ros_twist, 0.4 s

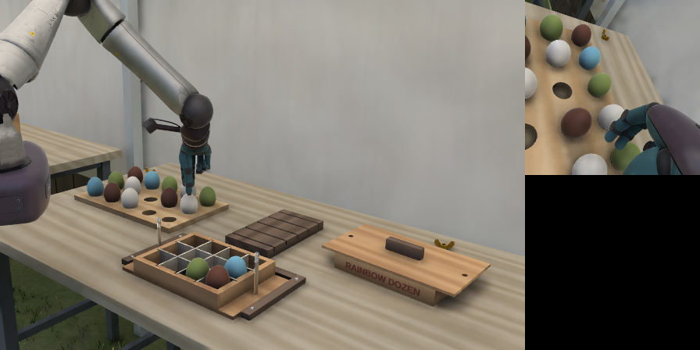R 480 264 85, 0 0 -100, 24 97 -1, 51, tips 15 14 125, 24 80 125, 6 80 126, -10 40 66, -21 40 59. Base. Camera 153 -1003 515, 37 88 -29, 93 -37 3

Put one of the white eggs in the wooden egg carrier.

twist: {linear: {x: 0.001, y: 0.001, z: -0.081}, angular: {x: 0.00, y: 0.00, z: 0.00}}
gripper: {position: 0.044}
thumb: {thumb_x: 0.000, thumb_y: 0.016, thumb_z: 0.000}
index: {index_x: 0.000, index_y: -0.013, index_z: 0.000}
middle: {middle_x: 0.000, middle_y: -0.015, middle_z: 0.000}
ring: {ring_x: 0.000, ring_y: 0.000, ring_z: 0.000}
little: {little_x: 0.000, little_y: 0.000, little_z: 0.000}
cmd_vel: {linear: {x: 0.000, y: 0.000}, angular: {z: 0.000}}
